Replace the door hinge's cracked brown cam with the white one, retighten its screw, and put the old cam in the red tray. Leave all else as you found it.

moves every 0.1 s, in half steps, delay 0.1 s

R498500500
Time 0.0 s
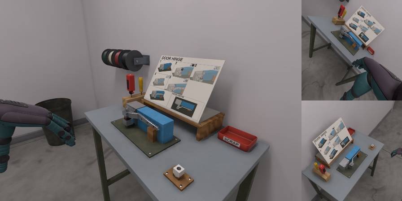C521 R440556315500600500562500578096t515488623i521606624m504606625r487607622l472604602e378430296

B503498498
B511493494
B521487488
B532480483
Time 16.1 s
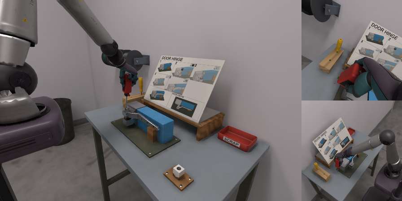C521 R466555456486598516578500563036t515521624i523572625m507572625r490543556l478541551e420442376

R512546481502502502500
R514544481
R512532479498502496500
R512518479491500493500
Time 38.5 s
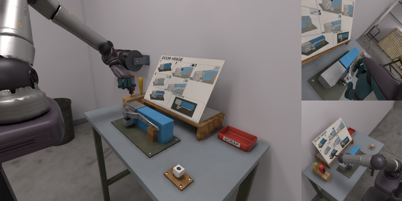C521 R468559433499600501578501438019t517523606i517571608m506544575r490540566l479540559e389456401

R503534444500530500500
R502540460500522500500
R502544478
R501544488
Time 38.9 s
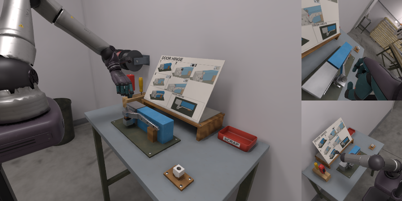C521 R468565423500600501565501424019t517523606i517571608m506544575r490540566l479540559e390458404

R499532494
hold
hold
hold
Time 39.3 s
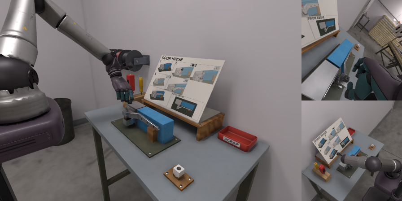C521 R469571422500600500563500422019t517523606i517571608m506544575r490540566l479540559e391462408

hold
R500514496t500501500i500498499m500500499r500500499
R500530496t500504499i500496498m500500497r500500497l500500499
R498540496t500501500i500499500m500500499r499500500l500499500
R498540496t500503500i500497500m500500499r500500499l500500499
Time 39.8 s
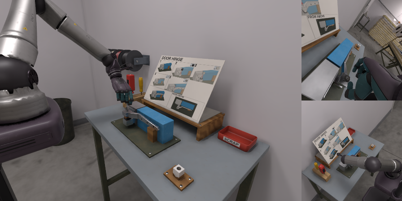C521 R469573422500600500563500422017t517524606i517569607m506544573r490540565l479540559e391463409

R500532496t501500501i500501501m500500502r500500501l500500501
R500526496500500500500r500500501
R500516498t500499500
hold
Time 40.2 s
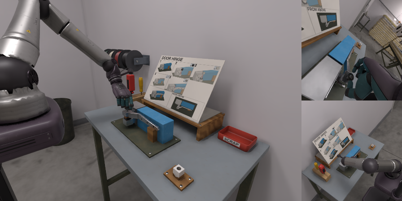C521 R468579422500600500563500422016t517525607i517568607m506544574r490540566l479539559e392466412

R500502498
Rt500505500i500495500
hold
Ri501495500
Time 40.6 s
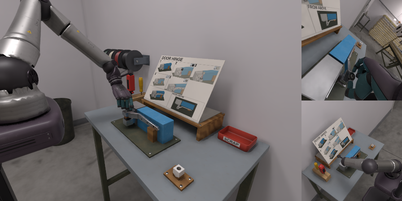C521 R468580422500600500563500422015t517526606i517568608m506544575r490540566l479539559e392467413

Ri501495500
Rt500497500i500499500
Rt500500499i500498499m500500498r500500498l500500499
Rt500502498i500498498m500500497r500500497l501500497
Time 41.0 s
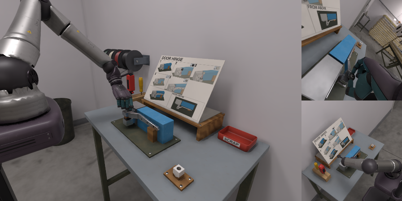C521 R468580422500600500563500422011t517528606i518563608m506544574r490540566l479539559e392467413

Rt501504499i501496498m500500497r500500497
Ri501496499m500500497r500500497l501500497
Rm500500497r500500497
Rt500503499i500496499m500500497r500500497l500500498
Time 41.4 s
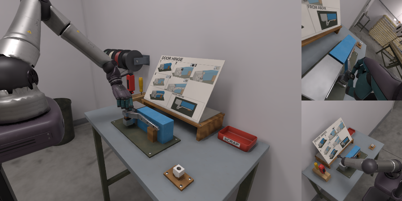C521 R468580422500600500563500422009t518529606i518563608m506544570r490540562l479539556e392467413

Rm500500497r500500497l500500498
Rm500500497r500501498l500501498
R500496496
R500488496m500501498r500501499l500501499
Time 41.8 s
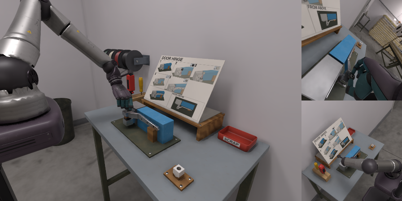C521 R468580422500600500563500422008t518530606i518563608m506544567r490540559l479540553e392467413

R500482496
R500478498
R506480499i501495498m500500499r500501499
R516482503
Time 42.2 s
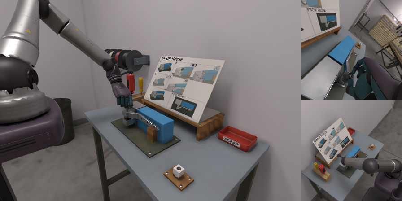C521 R468578422500600500563500422008t518531606i518562608m506545565r490541558l478541553e391466412

R531488507
R543492512
R554496515
R558498515
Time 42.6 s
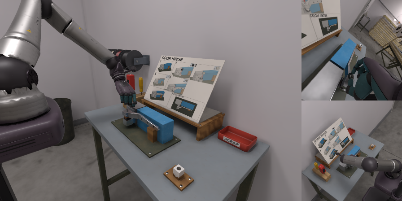C521 R474576424500600500563500422007t518531606i518562608m506545564r490542558l478541553e394466412

R553502513
R545506512
R533506507
R518504502500502498500
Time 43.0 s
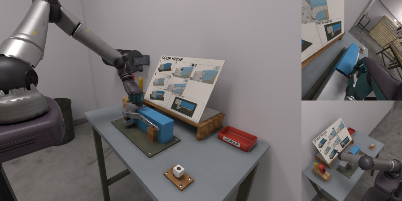C521 R482576427499600500563500422007t518531606i518562608m506545564r490542558l478541553e400469416

hold
hold
hold
R500500498500500502500
R500500498498500504500
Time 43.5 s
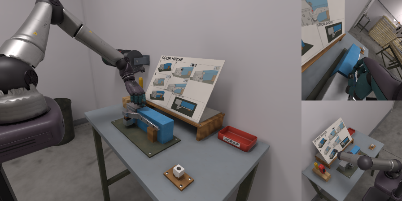C521 R484577427500600500562500422007t518531606i518562608m506545564r490542558l478541553e401470417

R500502498497500506500
R500504498
R498508496
R498510496498500502500t499503499i501495498r499501499
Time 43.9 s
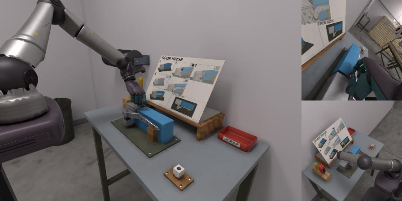C521 R484577427498600498562500422007t518531606i518562608m506545564r490542558l478541553e403471417

R498508496
R500504498
hold
hold
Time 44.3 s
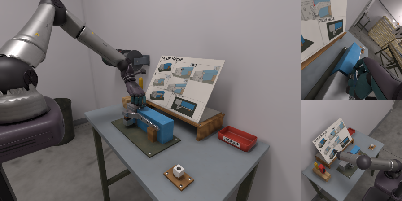C521 R484579427497600497562500422007t517531607i518562608m506545564r490542557l478541553e403472418

hold
R500502496502500500500
R500504496
R500508496504500502500
R500508496504500502500
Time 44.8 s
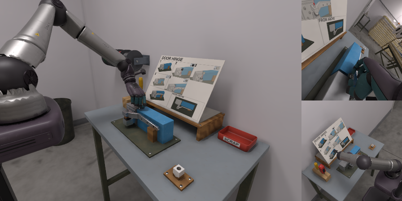C521 R484579427497600498562500422007t517531607i518562608m506545564r490542557l478541553e404472418

hold
hold
hold
Rt500502499i500496499
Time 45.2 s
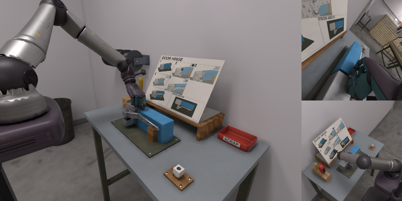C521 R484580427496600499562502422007t517531607i518562608m506545564r490542557l478541553e404471418

Rt500501500i500499500
Rt500499500i500501500
Rt500497500i500504500
Rt500495500i500506500
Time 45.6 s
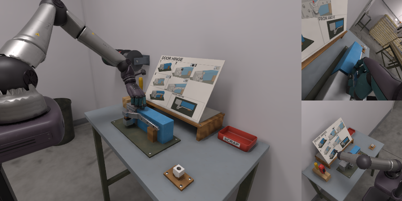C521 R484580427496600499562502422008t517530607i518562608m506545564r490542557l478541553e404471418

Rt500492500i499511500m500499504r500499504l500499502
Ri498510500m500500506l500499504
Rt499497499i498508500m500500506
R502496498t500500499i499505500m500500505r500500502l500500503
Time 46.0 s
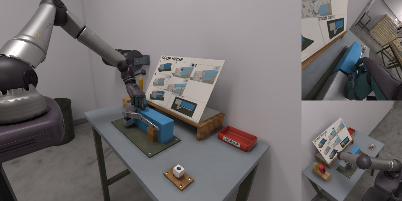C521 R484580427496600499562502422021t517522607i517572607m506544569r490541561l478540556e404471418

R502486498m500499504r500500502
R500470496i499501501l501500502
R495454492i500497500r500500502
R489444489i501496500r500500502
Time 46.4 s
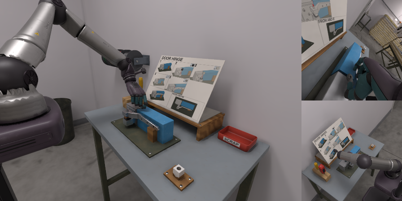C521 R484578427496600500562502422022t517522606i516576608m506543574r490541563l478540558e404470417

R487440487r500500502l500500501
R487444487i500498500l500499501
R491460489r500499501
hold
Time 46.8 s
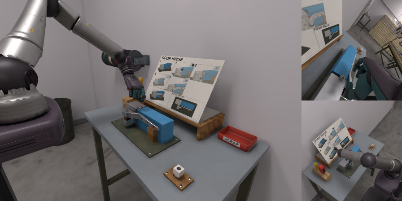C521 R482568425496600500562502422020t517522606i517572607m506543574r490541565l478539559e401464412

Rr500499501
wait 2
Rt500499501i500501502m500500501
Rt501495509i499508511m499501512r500499505l501500501
Rt501483516i501521517m498513534r499502527l502498514
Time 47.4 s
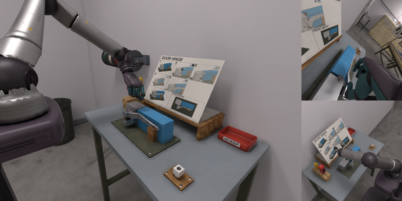C521 R481567425496600499562502422020t517522606i517572608m506543574r490540566l478539560e401463411

Rt499474516i503527514m498544547r497529551l499510538
Rt500474508i504520505m499557536r497557548l493541546
Rt498482501i504508500m500548515r499557526l491562527
Rt498492498i502504499m500521501r500539504l495549505
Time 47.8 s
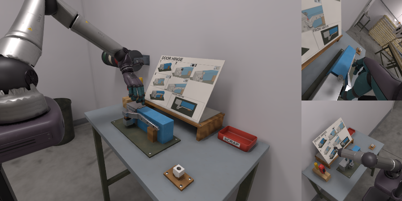C521 R481567425496600499562502422080t517496625i519601625m504582624r488566618l477550600e401463411

Rm500509499r501518498l499525494
Rr500508498l501508496
Rl501505498
Rl500502499
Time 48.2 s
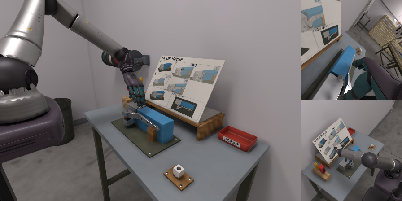C521 R481567425496600499562502422096t515488623i521605624m504606625r488606622l472600604e401463411

Rl500501500
Rl500501499
Rl500502499
hold
hold
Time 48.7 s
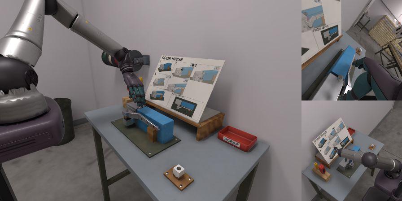C521 R481567425496600499562502422096t515488623i521605624m504606625r488607622l473602603e401463411

hold
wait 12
R503498492508504499500t500515501i500491501m500490500r500490500l500493504
R507498487514508497500t500517501i500488501m500488500r500488500l500491505
R510498479523514492500t500515501i500487500m500488500r500488500l500491504
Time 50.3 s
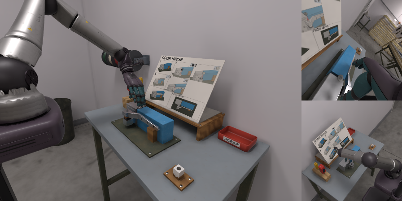C521 R482567425496600500562503422096t515492624i521602625m504604625r488604622l472603603e401463411

R514498473531516489500t500513500i500489500m500488500r500488500l501490504
R515498470537520487500t500513500i500488500m500488500r500488500l500492503
R515498467539520486500t500506500i500488500m500488500r500488500l500490502
R515498467539522486500t500504500i500495500m500489500r500490500l500489500
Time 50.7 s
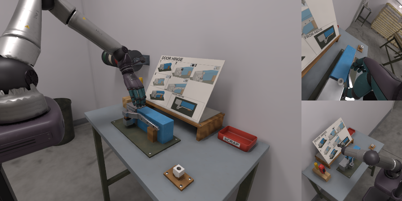C521 R484567422502599516555512418059t515512624i521585626m504587625r488587622l472590609e401459406

R515498469539522486500t500502500i500495500m500495500r500495500l500495500
R517498468537522487500m500497500r500497500l500497499
R517500468539522486500
R515500469539520486500t500506500i500496500m500497500l500498500
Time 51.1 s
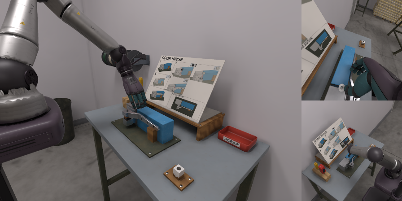C521 R487566418513592537546527416046t515516624i521577626m504578625r488578622l472581609e402454401

R515500469539520486500t500502500i500498500m500499500
R515500469539520486500t500499500i500501500
R515502469539522488500t500498500
R515502469539522488500
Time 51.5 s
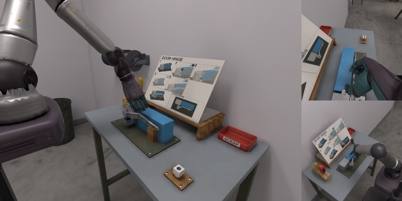C521 R490566414525580554539543419042t515518624i521575626m504576625r488577622l472579609e405450395

R515502469537522489500
R513502471537522487500
R511504471537522489500
R506508473539522490500
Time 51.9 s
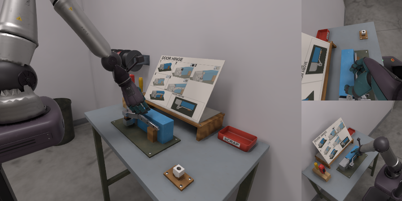C521 R493566410537565566533558425044t515517624i521576626m504576625r488577622l472579609e414445387

R502508474539522492500
R494512478540522496500
R486514481540522500500
R478520484540522502500
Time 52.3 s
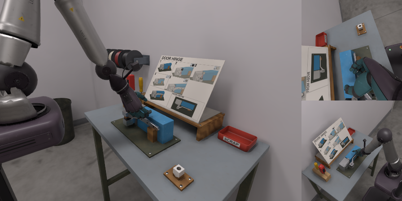C521 R495567406549547573527572436044t515517624i521576626m504576625r488577622l472579609e428443376

R473522486541522504500e562518478
R471524487541522506500e563522488
R469524489541522508500
R469524489541522508500
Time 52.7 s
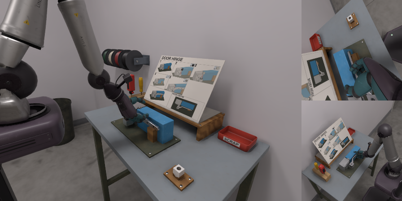C521 R491570404558531575518586451044t515517624i521577626m504576625r488577622l472579609e439446372

R469526489541522508500
R469526489541520508500e588552494
R469526489541520508500e597562485
R469524489539522507500e606572474
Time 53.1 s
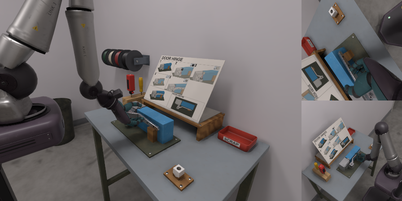C521 R487574403567517573508595471044t515517624i521577626m504576625r488577622l472579609e451452371

R469524491539522507500e607584466
R473526494535520505500e605594464
R476530500529514505500e597600465
R483536510518510502500e584598474
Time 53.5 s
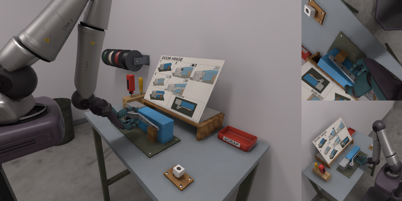C521 R482578401575504566501600492044t515517624i521577626m504576625r488577622l472579609e469465367

R489538517510504501500e567590482
R495530516e541562490
Re520532494
hold
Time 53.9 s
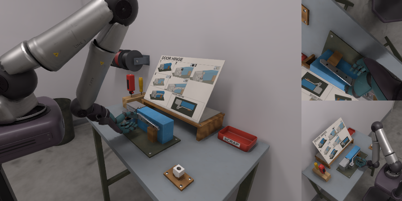C521 R480584403578500563500600500044t515517624i521577626m504576625r488577622l472579609e481480363

hold
hold
R501500512498500502500e501498490
R506500526496500504500e500496482
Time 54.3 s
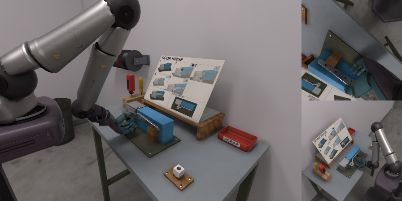C521 R480584404578500563500600500044t515517624i521577626m504576625r488577622l472579609e482481363

R513500535496502504500e497490486
R519500536
R523498530498500502500
R522498524
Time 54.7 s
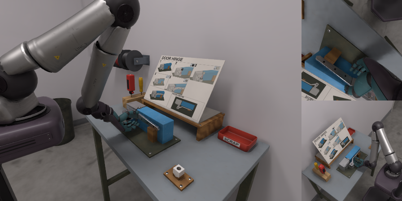C521 R483585409578502563498600499044t515517624i521577626m504576625r488577622l472579609e481480361

R515498515
hold
hold
Rt500506500i500494500m500494500r500494500l500495500
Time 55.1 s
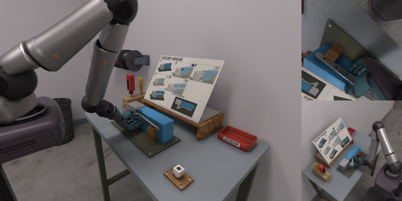C521 R485585412578503563497600498044t515517624i521577626m504576625r488577622l472579609e480478361

Rt500512500i500488500m500488500r500488500l500489500
Rt500512500i500487500m500488500r500488500l500489500
Rt500511500i500488500m500488500r500488500l500488500
R500498498t500500499i500498499m500499499r500499500l500494500
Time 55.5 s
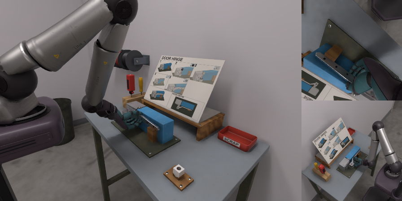C521 R485585412578503563497600498024t515527625i521566626m504566626r488566622l472568609e480478361

Rt501512496i500494497m500498498r500497499l500499500
Rt502524491i500489495m500496496r500495498l500499500
Rt503529489i500485495m500492497r500495498
Rt502527490l500497499
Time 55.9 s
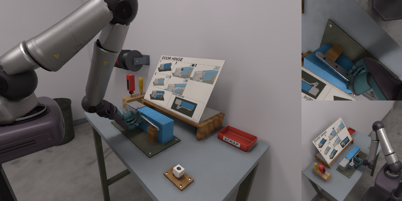C521 R486585412578503563498600498022t515529624i521565625m504566625r487566622l472566610e480478361

Ri499484495m500491497
hold
Rl500498500
Rm501492497
hold
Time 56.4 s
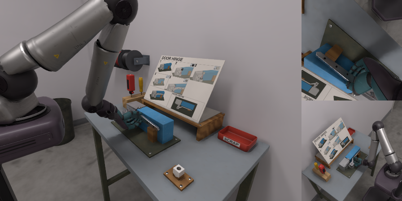C521 R486585412578503563498600498021t515529624i521565625m504565625r487565622l472566609e480478361

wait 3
R498498500
hold
hold
R498488500
R498478498
R496468498
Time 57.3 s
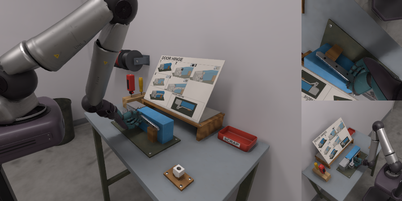C521 R485584412578503563498600498021t516529624i521565625m504565625r487565622l472566610e480478361

R498466496
R498464498
R500462498
R500456498
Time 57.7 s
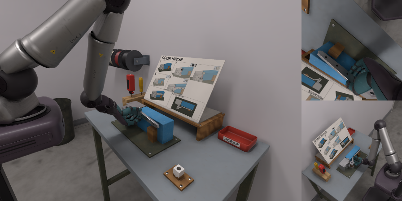C521 R485579412578503563497600498021t517530624i521566626m504566625r487565622l472565610e476472359

R498454498
R498464498
Rt499526490i500482494l500498499
hold
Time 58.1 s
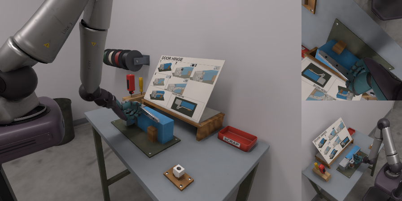C521 R485573412578503563497600498021t517530624i521566626m504566625r487565622l472565609e470464356

hold
hold
R492478499
R488460499498498502500r501495499l501499500
R490452499492490501500
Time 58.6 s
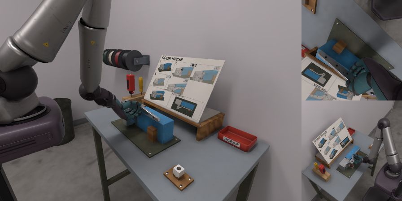C521 R485572412578503563497600498021t517530624i522566626m504565625r487565622l472564609e468462356

R496460498484482501500
R506466497478474502500
R510466497474470502500t498525490l500499500
R512464497470466503500
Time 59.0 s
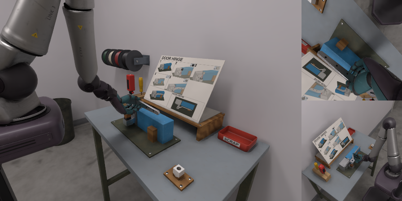C521 R484565412572509569497600491021t516530624i522566626m504566625r488565622l473565609e456451352

R510462497470464501500
R512462497468464503500
R512462497468464503500
R512462497468464503500
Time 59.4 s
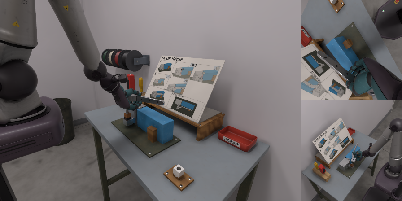C521 R485560413557522579500596473021t516529623i522566626m504566625r488565622l473565609e439442347

R512464497470464501500
R510464499470466501500
R506468501468466501500
R499474508466466501500
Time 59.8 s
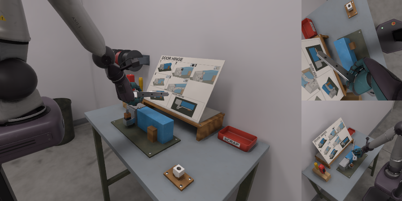C521 R487555413540537584506590457021t516529623i522566626m504566625r488565622l473565609e428439346

R489484515466468501500
R478494524464470501500
R467504531462472501500
R455514540462474499500
